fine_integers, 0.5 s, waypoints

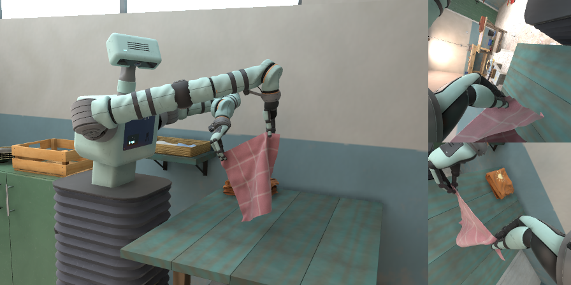R 574 69 1139, 17 -38 -91, -11 91 -40, 0, tips 12 36 105, 18 45 106, 3 42 107. L 402 83 1039, 42 -5 -91, 11 99 0, 0, tips 12 -34 106, 17 -43 106, 3 -42 107. Base. Camera 944 -1212 1324, -40 90 -16, 91 41 3
57388,6943,113909,-2218,29262,-5983,0,1160,3606,10546,1804,4505,10626,296,4161,10702,40202,8256,103901,1456,27035,-362,0,1214,-3421,10593,1675,-4256,10558,325,-4195,10688,0,0,0

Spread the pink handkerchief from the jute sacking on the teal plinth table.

57403,7002,113887,-2192,29236,-6039,6,1383,4966,10135,1749,3797,10379,374,3621,10394,40292,8198,103834,1473,27032,-333,0,1342,-4813,10107,1640,-3262,10166,383,-3592,10377,-24,-39,0
